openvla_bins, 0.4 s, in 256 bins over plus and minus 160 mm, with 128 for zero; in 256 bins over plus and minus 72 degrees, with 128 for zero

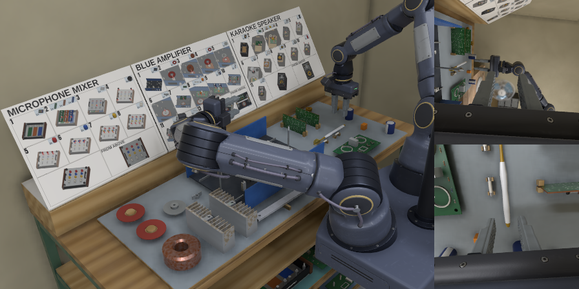R 442 -119 1702, 7 86 51, -68 -34 65, 32. L 53 -119 1431, 63 -40 67, -4 -87 -48, 32. Base. Camera 1730, -6 -85 -51

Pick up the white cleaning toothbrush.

128 128 128 128 128 128 74 130 128 133 130 129 127 75 128 128 128
